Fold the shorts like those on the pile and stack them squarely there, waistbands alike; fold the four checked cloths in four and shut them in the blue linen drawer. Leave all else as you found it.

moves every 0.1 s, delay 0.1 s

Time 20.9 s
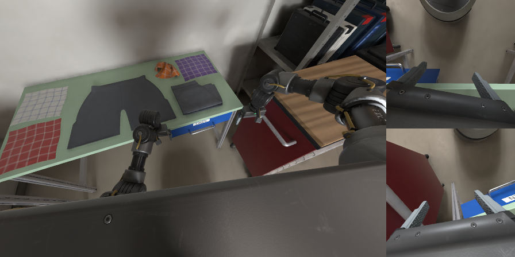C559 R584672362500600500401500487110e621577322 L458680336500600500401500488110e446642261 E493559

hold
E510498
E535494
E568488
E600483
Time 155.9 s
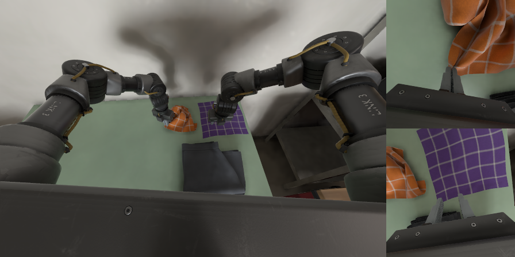C558 R535654355498597526600500506037e586552329 L463675365500600500593500463002e424571334 E503558

L483500491500484500500
L482501492500485500500
L482501494500486500500
L481501494499487500500
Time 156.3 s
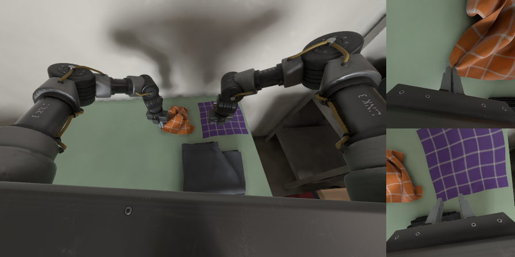C558 R535654355498597526600500506037e586552329 L456675362501600500599499485002e416572332 E503558

L481502495499488500500
L482502496500489500500
L484502497500491501500
L486502498500492501500
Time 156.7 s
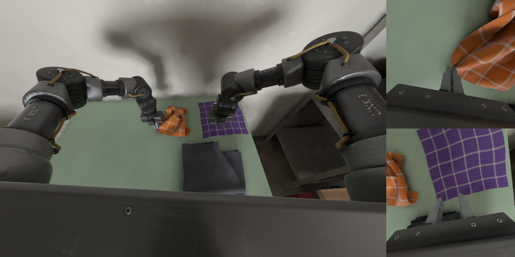C558 R535654355498597526600500506037e586552329 L449675360501600499600499501002e409573330 E503558

L492501498500495500500
hold
L500500500
hold
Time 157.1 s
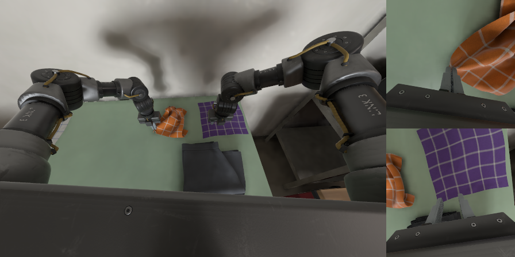C558 R536654355498597526600500506037e586552329 L446676360500600499600500506002e406573329 E503558

hold
hold
R495500499499496499500 L500500499500500499500
R490500499498492499500 L500500499500500498500
R485501499497490498500 L500500500500500497500
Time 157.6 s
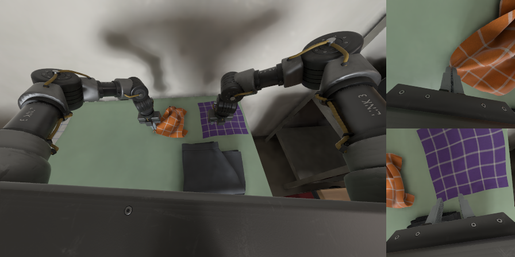C558 R534654355498597525600499510037e584552329 L446676360501600499600499506002e405573328 E503558

R483501500497489498500 L500500500501499496500
R481503499497487497500 L500500500501499495500
R480503499497486497500 L499500500501500495500
R477504498497485497500 L500499501500500495500
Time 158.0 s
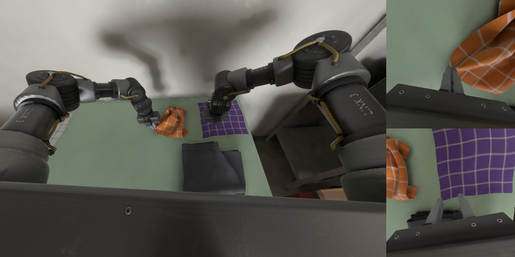C558 R528655354498598521597497525037e577552330 L446676360506600500600494507002e402574327 E503558

R476505499496484497500 L500499500500500495500
R475507499496483497500 L500499500501500494500
R473507500496483497500 L500500500501500494500
R471508500495483497500e464504498 L500500500501500494500
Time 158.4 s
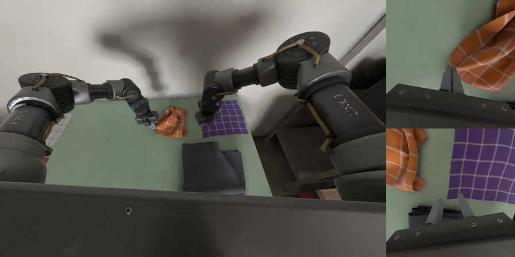C558 R519657354498599516590495544037e569553331 L446676360513599501599487507002e399574325 E503558

R470509500495482497500e461505497 L500500500500500494500
R469511501495482498500e462509495 L500500499500500494500
R469513502496482499500e467520494 L500500500500500494500
R469516502496483499500e469527491 L499500500501500494500
